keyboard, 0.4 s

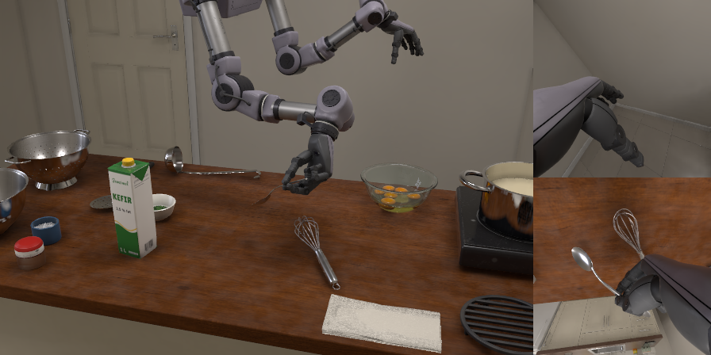R 43 528 1155, -74 23 -63, 37 92 -10, 0, tips 15 43 123, 21 55 125, 5 52 123, -12 43 56, -28 40 50. L 466 399 1886, 20 98 -9, -83 12 -54, 96, tips 15 12 123, 26 -105 124, 5 -106 125, -16 -106 122, -40 -102 103. Base. Camera 715, 0 41 91, 100 1 0

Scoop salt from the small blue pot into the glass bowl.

R> d63 r43 w4 k7 q12 l9
